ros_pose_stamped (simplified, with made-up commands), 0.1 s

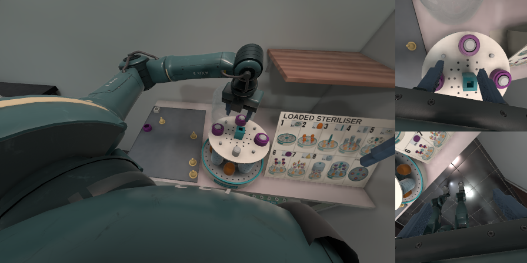R 404 -213 357, 0 0 -100, 0 -100 0, 110. L 475 145 272, 28 2 -96, 10 -99 1, 61. Base. Head 36 49. Camera 92 47 596, 53 39 -75, 59 -80 0
right_pose: {position: {x: 0.4039, y: -0.2130, z: 0.3574}, orientation: {x: -1.000, y: 0.000, z: 0.000, w: 0.001}}
right_gripper: {position: 0.1100}
left_pose: {position: {x: 0.4751, y: 0.1452, z: 0.2722}, orientation: {x: -0.988, y: -0.051, z: -0.143, w: 0.002}}
left_gripper: {position: 0.0612}
base: {forward: 0.0000, left: 0.0000, turn_left: 0.000}
head: {pan: 0.636, tilt: 0.850}

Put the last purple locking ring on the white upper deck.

right_pose: {position: {x: 0.4041, y: -0.2134, z: 0.3574}, orientation: {x: -1.000, y: 0.000, z: 0.000, w: 0.000}}
left_pose: {position: {x: 0.4744, y: 0.1986, z: 0.2633}, orientation: {x: -0.987, y: -0.098, z: -0.125, w: 0.012}}
